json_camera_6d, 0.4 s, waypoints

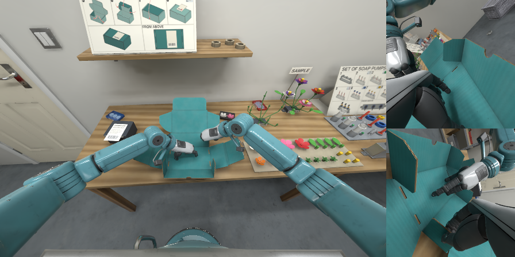R 80 50 650, 7 20 98, -100 8 5, 0, tips 15 41 124, 21 53 125, 8 52 124. L -32 140 638, 3 58 81, -99 15 -6, 55, tips 16 1 124, 15 -94 125, 7 -44 74. Base. Head 0 48. Camera 586, 0 -67 -74
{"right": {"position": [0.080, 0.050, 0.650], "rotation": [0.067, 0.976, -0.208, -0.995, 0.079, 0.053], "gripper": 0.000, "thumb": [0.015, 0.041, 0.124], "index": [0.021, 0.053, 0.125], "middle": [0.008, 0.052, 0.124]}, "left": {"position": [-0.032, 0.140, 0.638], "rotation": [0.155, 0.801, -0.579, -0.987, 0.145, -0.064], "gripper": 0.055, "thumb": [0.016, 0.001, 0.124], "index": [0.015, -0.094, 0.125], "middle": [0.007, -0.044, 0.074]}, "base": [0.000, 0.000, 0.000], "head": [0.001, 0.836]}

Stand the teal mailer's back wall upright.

{"right": {"position": [0.078, 0.061, 0.648], "rotation": [0.062, 0.993, -0.096, -0.996, 0.067, 0.050], "gripper": 0.000, "thumb": [0.021, 0.080, 0.101], "index": [0.019, 0.029, 0.111], "middle": [0.005, 0.039, 0.116]}, "left": {"position": [-0.036, 0.157, 0.652], "rotation": [0.147, 0.796, -0.587, -0.986, 0.165, -0.023], "gripper": 0.041, "thumb": [0.015, -0.005, 0.125], "index": [0.015, -0.094, 0.125], "middle": [0.007, -0.044, 0.074]}, "base": [0.000, 0.000, 0.000], "head": [0.000, 0.833]}
